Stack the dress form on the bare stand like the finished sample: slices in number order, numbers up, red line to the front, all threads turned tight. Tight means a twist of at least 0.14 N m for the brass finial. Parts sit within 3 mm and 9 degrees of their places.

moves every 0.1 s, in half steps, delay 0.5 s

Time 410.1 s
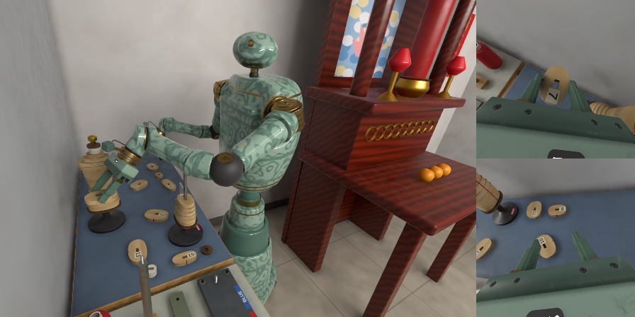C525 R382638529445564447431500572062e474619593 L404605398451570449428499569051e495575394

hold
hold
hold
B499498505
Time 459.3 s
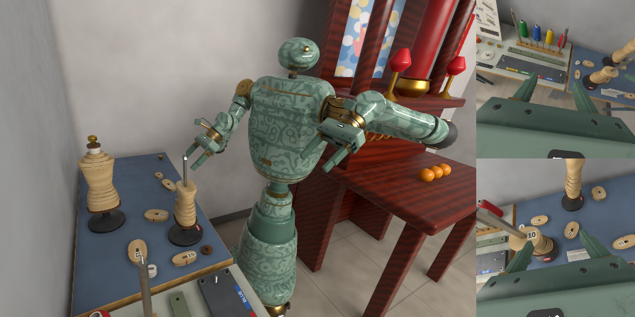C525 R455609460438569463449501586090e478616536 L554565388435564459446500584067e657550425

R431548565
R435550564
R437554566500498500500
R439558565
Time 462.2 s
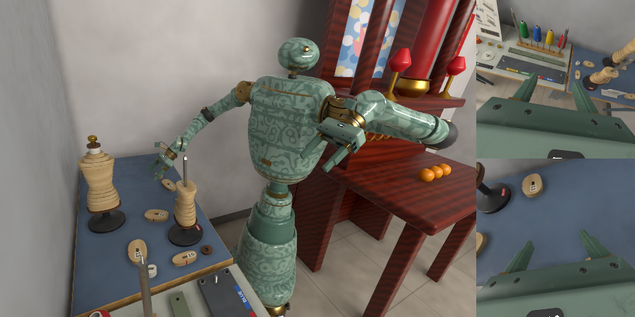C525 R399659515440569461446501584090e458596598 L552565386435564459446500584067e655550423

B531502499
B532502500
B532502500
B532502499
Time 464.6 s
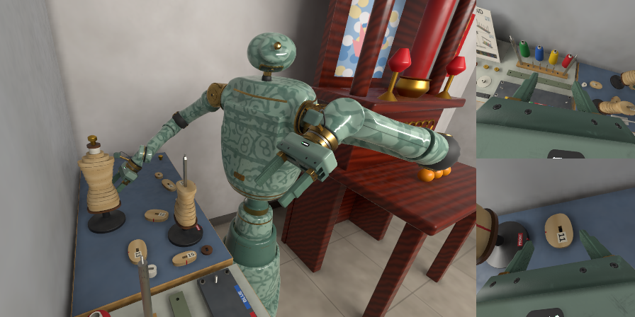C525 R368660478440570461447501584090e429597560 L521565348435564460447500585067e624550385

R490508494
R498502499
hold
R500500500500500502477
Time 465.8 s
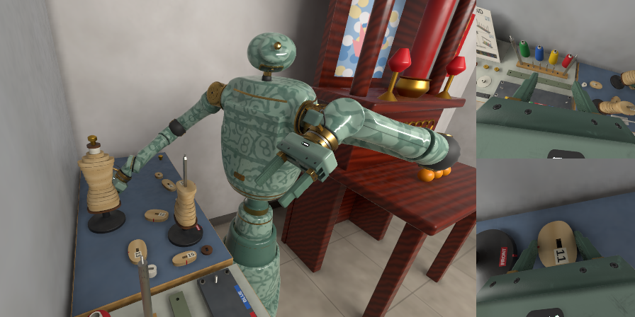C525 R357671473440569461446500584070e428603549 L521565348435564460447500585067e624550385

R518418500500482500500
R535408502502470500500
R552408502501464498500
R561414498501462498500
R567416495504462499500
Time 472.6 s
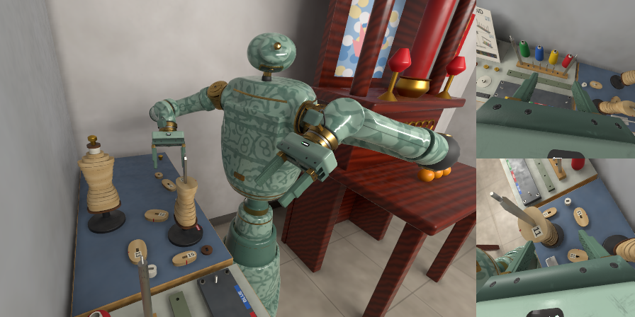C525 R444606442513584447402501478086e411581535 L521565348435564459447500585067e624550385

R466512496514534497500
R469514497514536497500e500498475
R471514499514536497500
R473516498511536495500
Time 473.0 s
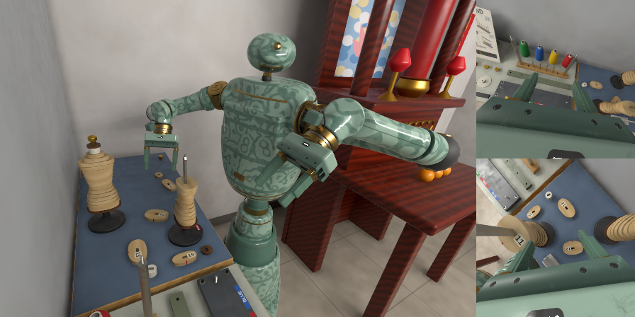C525 R435609441500590456400502504086e409579530 L521565348435564459447500585067e624550385

R473514498509534496500
R473516500509536496500
R478516501509536494500
R480516501507536494500
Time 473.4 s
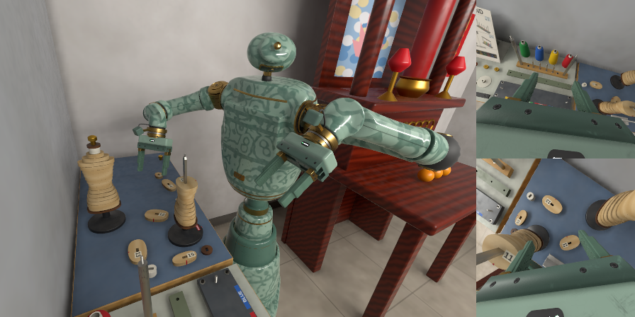C525 R428612440492594466405503531086e409578525 L521565348435564459447500585067e624550385

R482518502507536494500
R484520504507536494500
R487520505507536494500
R489522507505536495500
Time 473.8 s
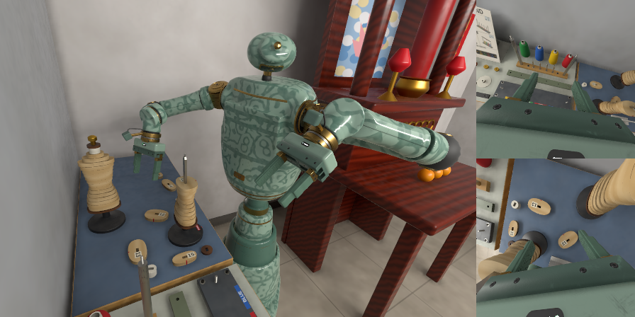C525 R423616440489596476417504555086e408576521 L521565348435564459447500585067e624550385

R492526508505536495500
R494530510503536495500
R497534513503536493500
R500540516503538493500
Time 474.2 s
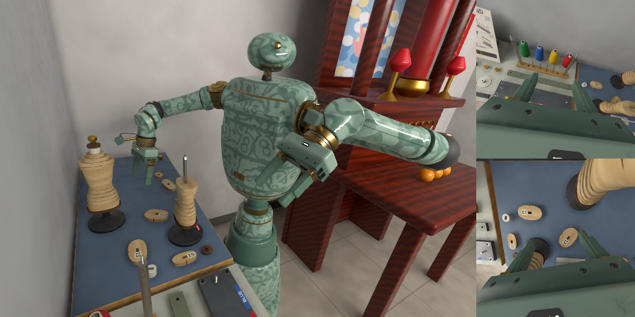C525 R419620440488598484435504576086e408576519 L521565348435564459447500585067e624550385

R505544519505536495500
R512556524504536493500
R517566529504536491500e512534516
R524578533504534491500
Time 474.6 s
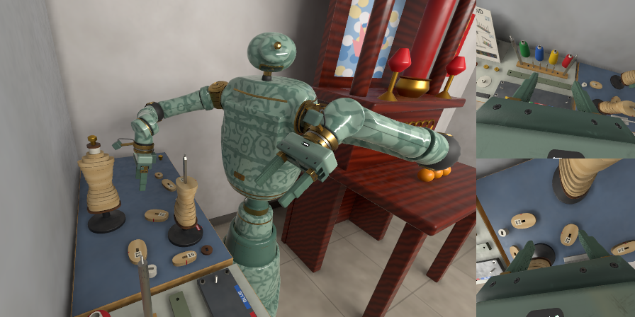C525 R418627442489599490459504591086e409577518 L521565348435564460447500585067e624550385

R529586536504530489500
R526574533502522491500
R518554525503514493500
R511530514501508496500
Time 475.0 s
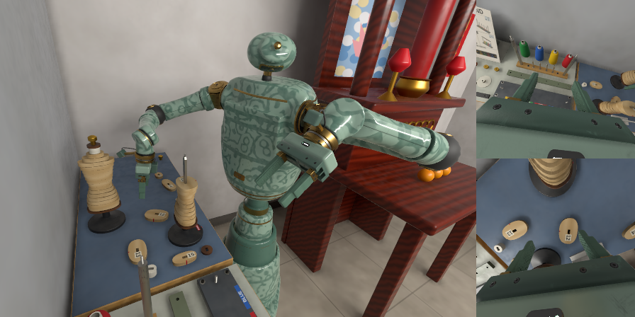C525 R420639447493600497485502599086e411582520 L521565348435564460447500585067e624550385

R505510505
hold
hold
hold
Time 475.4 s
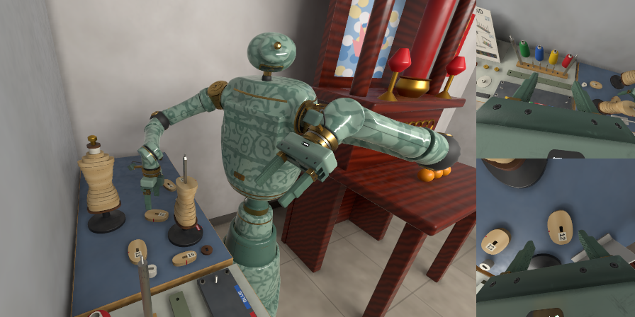C525 R425655454499600500503500600086e414589524 L521565348435564460447500585067e624550385

R501524504
R501550506500502500500
R503562505
R501560506
R501546504
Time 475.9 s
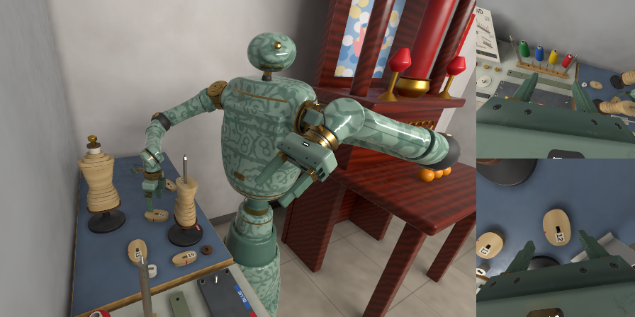C525 R426657454500600500505500600086e414590525 L521565348435564460447500585067e624550385

R500532502
R500516500
hold
hold
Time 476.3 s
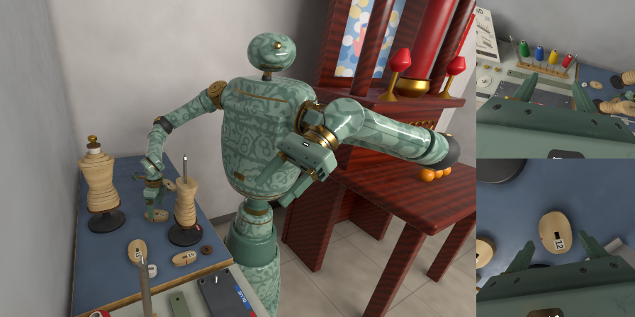C525 R426669455500600500506500600086e417595525 L521565348435565460447500585067e624550385

R500498502500500500477
hold
hold
hold
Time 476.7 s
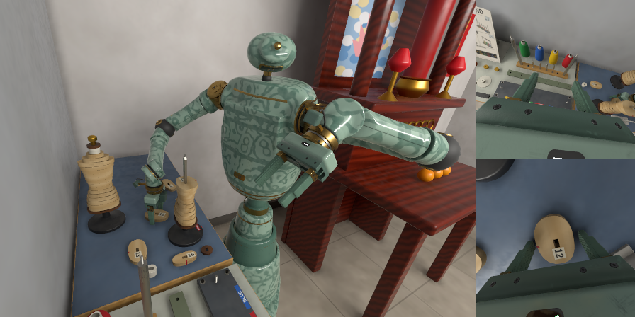C525 R426673455500600500506500600086e419597524 L521565348435564460447500585067e624550385

hold
R502498500500500500496
R502492500
R500472500500498500500
R498456500500494500500
R498460499500482500500
R501474498500470500500
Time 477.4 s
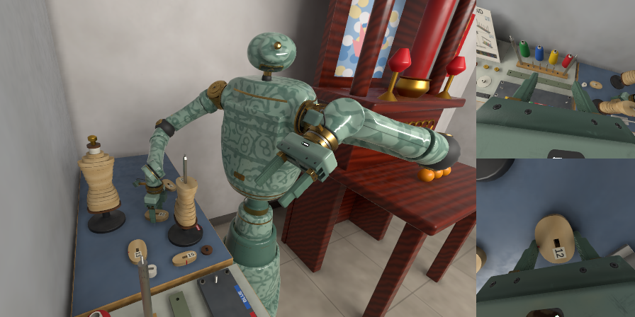C525 R426673456500600500506500600066e419597525 L521565348435564460447500585067e624550385

R501482498500464500500
R500484498500462500500
R500484498502462500500
R499484496502462500500
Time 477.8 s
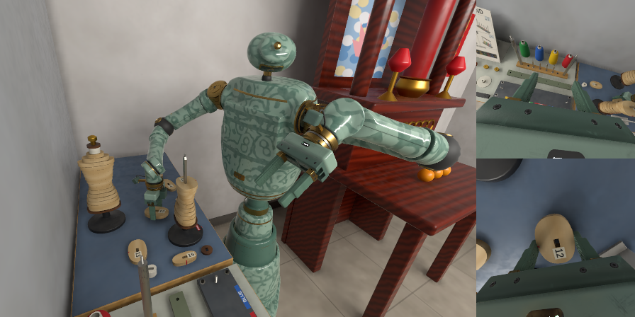C525 R426667455500600500502500600066e416594525 L521565348435564460447500585067e624550385

R499484496500464500500
R499486496500464500500
R499486496500464500500
R501488496500462500500
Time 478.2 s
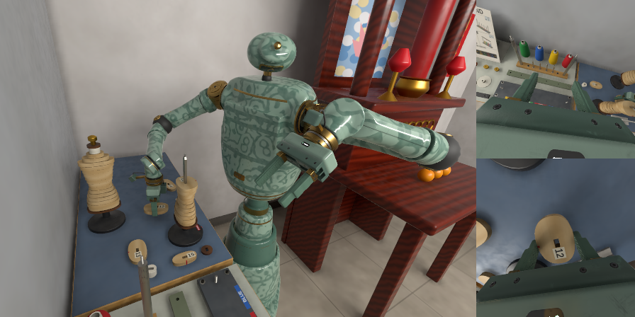C525 R426663455500600500475500597066e415592525 L521565348435564460447500585067e624550385

R501488496500462500500
R501490496500464498500
R499492496500464498500
R500494498500464500500
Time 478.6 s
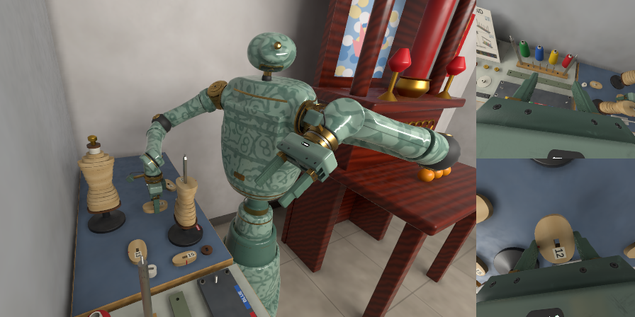C525 R426660454500600500449500586066e415591524 L521565348435564460447500585067e624550385

R500494498500462500500
R499496496500462500500
R499498496500464500500
R501498496500464500500
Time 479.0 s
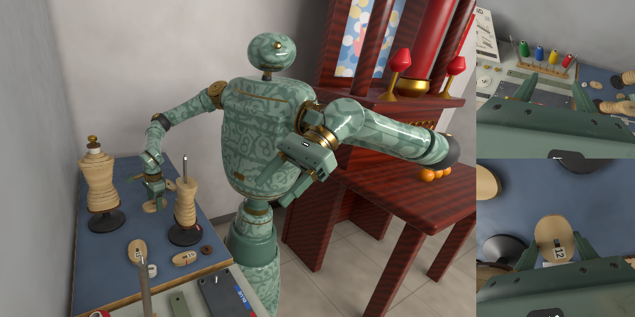C525 R426658453500600500427500569066e414590524 L521565348435564460447500585067e624550385

R501500496500464500500
R499502496500464500500
R499504496500464500500
R499506496500462500500
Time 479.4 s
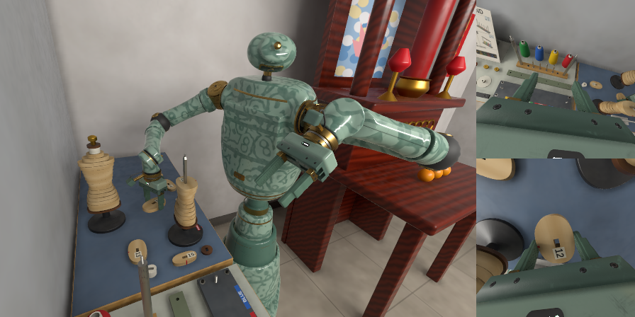C525 R426657452500600500411500545066e414590523 L521565348435564460447500585067e624550385

R500508498500462500500
R500510498500464500500
R501512498500464500500
R501512496500462500500
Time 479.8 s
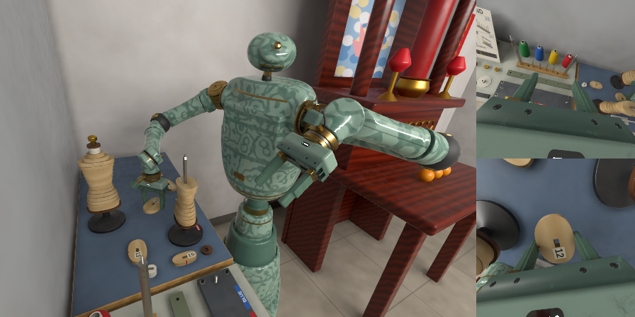C525 R425657451500600500402500519066e414590522 L521565348435564460447500585067e624550385

R501514496498464500500
R500514498498464500500
R500516498500464500500
R499518496500464500500
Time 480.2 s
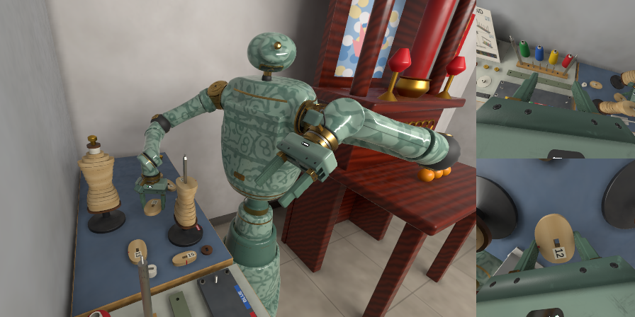C525 R425659450500600500400500491066e415591521 L521565348435564460447500585067e624550385

R500528498500472500500
R500538500500482500500
R502538500
R500530500499496502519
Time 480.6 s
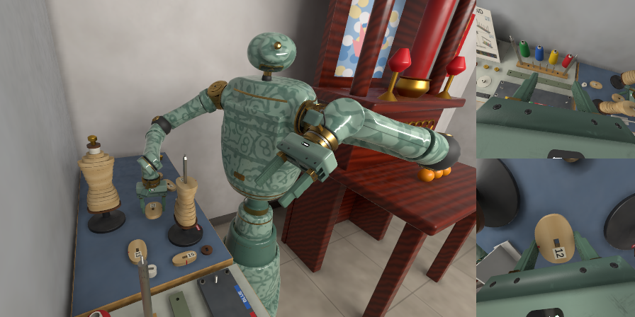C525 R425663450500600500407500463066e416593520 L521565348435564460447500585067e624550385

R500516500
R500506502500500500500
hold
hold
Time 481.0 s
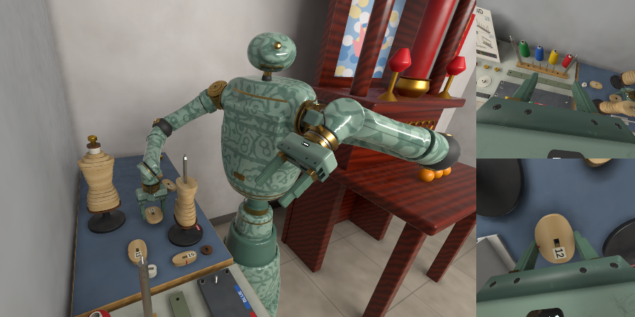C525 R425670449501600500415501447066e418596518 L521565348435564460447500585067e624550385

hold
R501496498490500494500
R503496497481500488500
R503496497476500483500
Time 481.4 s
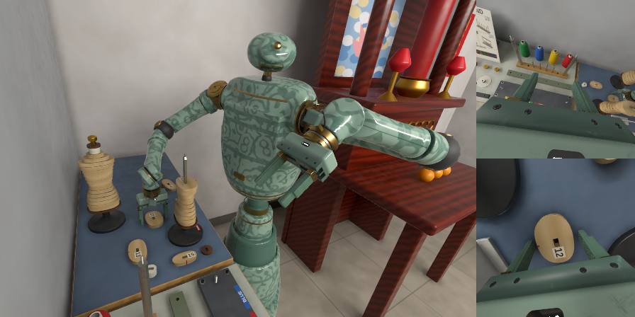C525 R425673449500600500416500446085e419597518 L521565348435564460447500585067e624550385

R503494497471500480500
R501494498469502481500
R503494497469502481500
R503496497471500482500
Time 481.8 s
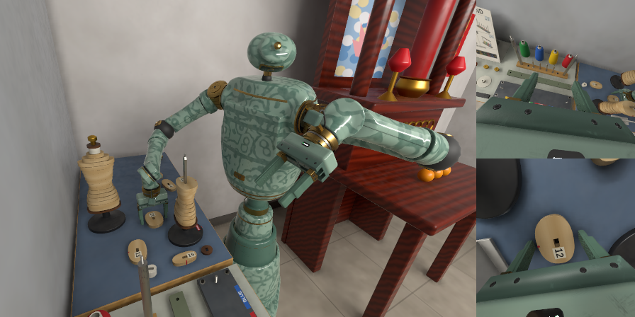C525 R426672449504600493416500446085e419597522 L521565348435564460447500585067e624550385

R501498498474500484500
R501498498481500488500
R500498500486502491500
R500500500488502494500
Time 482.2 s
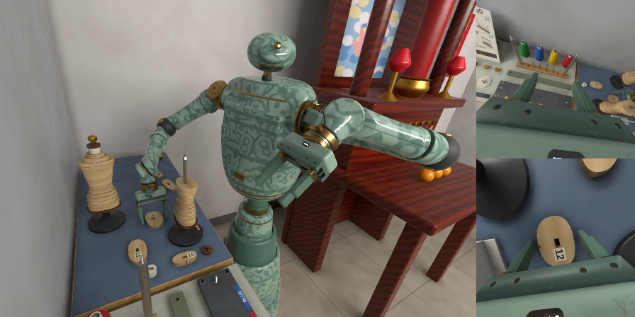C525 R426671448518594472415501447085e419597532 L521565348435564460447500585067e624550385

R500500500490500494500
R500500500492500494500
R500498500491500496500
R500500500491500496500
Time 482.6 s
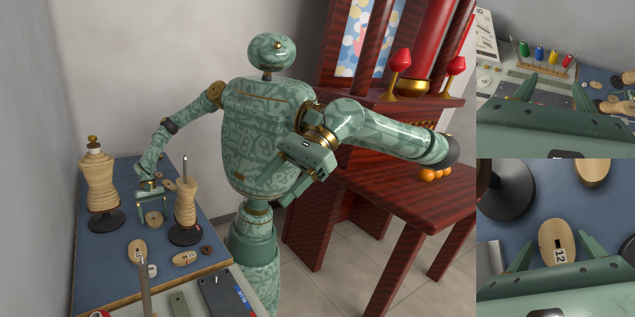C525 R426671447527587458415500447085e420598538 L521565348435564460447500585067e624550385

R500500500490500494500
R500500500490500494500
R500500502490500494500
R500500502492500494500
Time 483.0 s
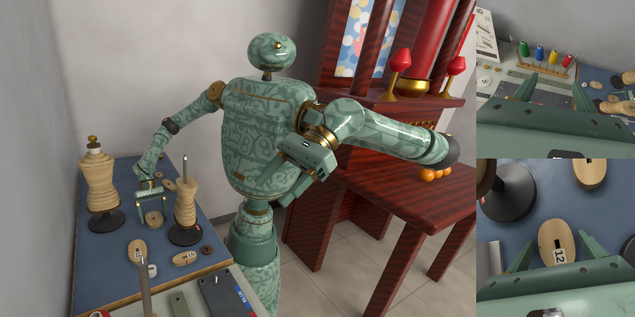C525 R426671447530583452415500447085e421599540 L521565348435564460447500585067e624550385

R500498500492500494500
R502500500490500494500
R500500500490502494500
R500500500491502496500
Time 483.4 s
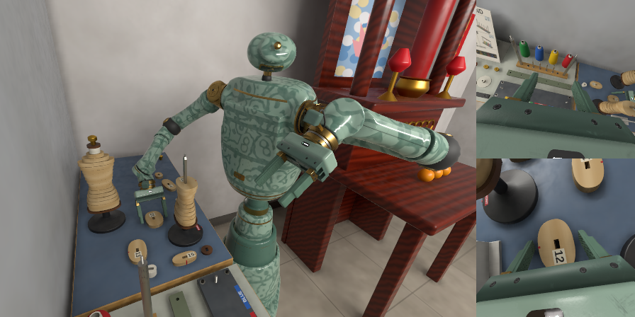C525 R426671447533578446415500447085e423600542 L521565348435564460447500585067e624550385

R502500501493500496500
R500500502495500497500
hold
hold
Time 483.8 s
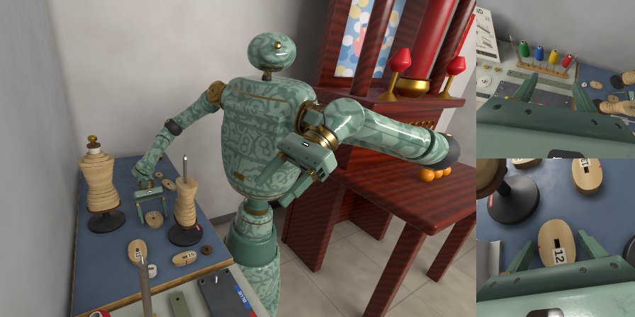C525 R426671447536573441415500448085e424601543 L521565348435564460447500585067e624550385

R500498500500500500478
hold
hold
hold
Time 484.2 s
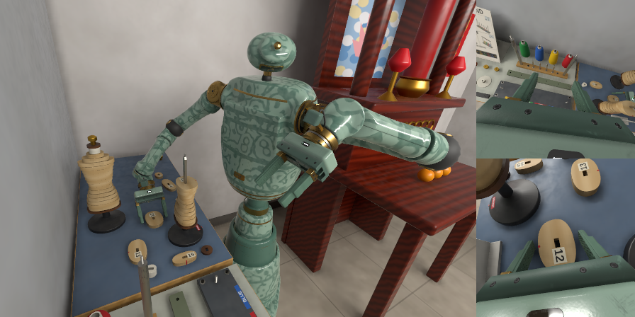C525 R426671447537570439415500448085e425602544 L521565348435564460447500585067e624550385

hold
R502500500500500500496
hold
hold
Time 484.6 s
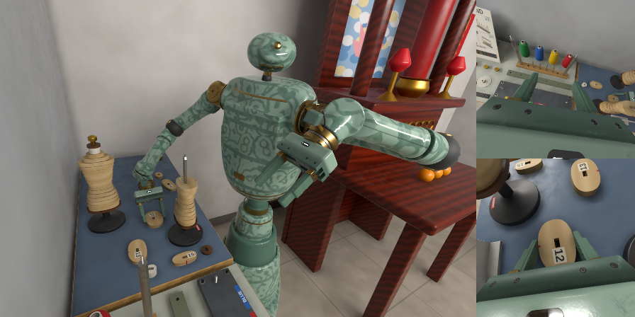C525 R426671447537570439415500448066e425602544 L521565348435564460447500585067e624550385

hold
R500466500
R502430500
R503404493
R505394485
R507388476
R510388473
R513388475500500500500
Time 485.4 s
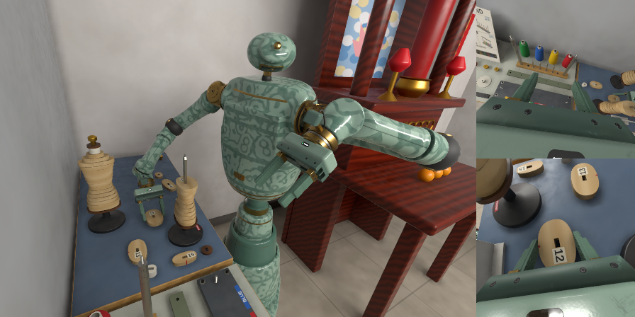C525 R426664447537570439415500448066e423598546 L521565348435564460447500585067e624550385

R515390476
R515390476500500500500
R519390475
R523390476500500500500
